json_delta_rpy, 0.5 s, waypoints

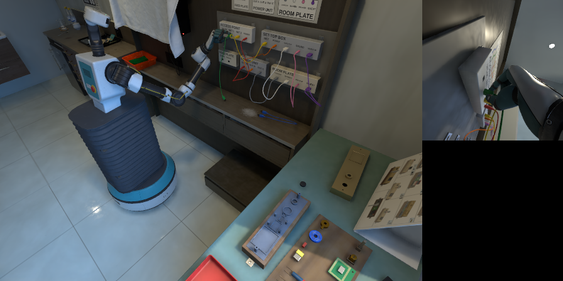R 623 -465 1169, 47 -88 4, 1 5 100, 0, tips 16 36 124, 16 56 126, 7 45 63, -10 43 56, -22 42 51. Base. Camera -494 -1312 1643, 53 51 -68, 64 -77 -7

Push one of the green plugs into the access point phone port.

{"arm": {"position": {"x": 0.8, "y": -0.1, "z": -0.9}, "rotation": {"roll": 0.1, "pitch": 0.0, "yaw": 0.0}, "thumb": {"thumb_x": 3.0, "thumb_y": 12.0, "thumb_z": -4.0}, "index": {"index_x": 3.0, "index_y": -16.0, "index_z": -6.0}, "middle": {"middle_x": -0.2, "middle_y": 0.9, "middle_z": 0.4}, "ring": {"ring_x": -0.3, "ring_y": 0.4, "ring_z": 0.0}, "little": {"little_x": 0.3, "little_y": 0.1, "little_z": 0.1}}, "base": {"forward": -0.1, "left": 0.0, "turn_left": 0.0}}
